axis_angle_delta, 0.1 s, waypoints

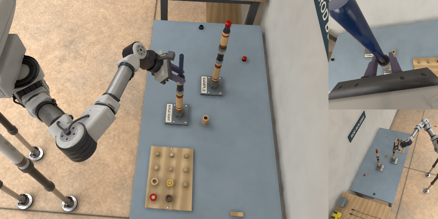R 776 99 299, 74 8 -67, 10 -99 0, 32. Base. Camera 725 -598 1267, -1 49 -87, 100 2 0

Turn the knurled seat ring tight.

position: 0.0 0.2 -0.2; rotation: 0.03 0.03 -1.00 13.0; gripper: 2.8
base: 0.0 0.0 0.0
